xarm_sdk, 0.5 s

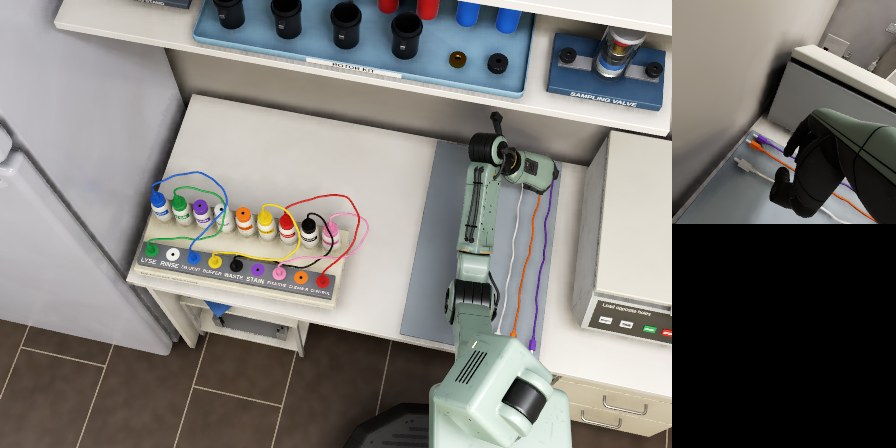R 733 -186 831, 22 -5 -97, -15 -99 1, 10, tips 22 36 129, 23 77 130, 8 53 89, -13 48 80. Base. Camera -177 210 2530, 41 4 -91, 6 -100 -2
arm.set_servo_cartesian([733.1, -185.9, 831.0, 179.2, -13.2, -8.2])
arm.set_gripper_position(72)
arm.move_thumb(22.0, 36.0, 128.7)
arm.move_index(23.4, 76.9, 130.4)
arm.move_middle(8.0, 52.7, 89.2)
arm.move_ring(-13.5, 48.1, 79.7)
base.move(0.0, 0.0, 0.0)

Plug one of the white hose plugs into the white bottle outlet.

arm.set_servo_cartesian([760.3, -193.1, 788.5, 180.2, -14.0, -9.7])
arm.set_gripper_position(74)
arm.move_thumb(22.1, 35.4, 129.1)
arm.move_index(23.4, 76.9, 130.3)
arm.move_middle(8.0, 52.8, 89.3)
arm.move_ring(-13.5, 48.1, 79.8)
